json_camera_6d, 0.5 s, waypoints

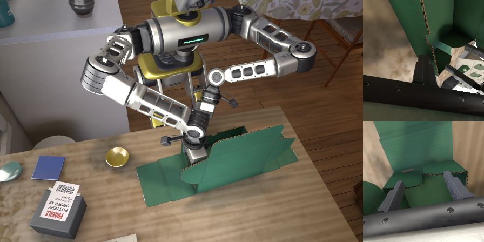R 30 130 978, -5 58 81, -33 -78 53, 77. L 71 45 1063, -24 95 22, -17 18 -97, 0. Base. Camera 952, 6 -59 -81
{"right": {"position": [0.030, 0.130, 0.978], "rotation": [-0.941, 0.243, -0.234, -0.333, -0.777, 0.534], "gripper": 0.077}, "left": {"position": [0.071, 0.045, 1.063], "rotation": [0.955, 0.269, -0.122, -0.174, 0.182, -0.968], "gripper": 0.000}, "base": [0.000, 0.000, 0.000]}

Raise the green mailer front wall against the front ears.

{"right": {"position": [0.036, 0.133, 0.991], "rotation": [-0.937, 0.245, -0.247, -0.344, -0.768, 0.540], "gripper": 0.078}, "left": {"position": [0.104, 0.020, 1.035], "rotation": [0.913, 0.335, -0.232, -0.314, 0.216, -0.924], "gripper": 0.000}, "base": [0.000, 0.000, 0.000]}
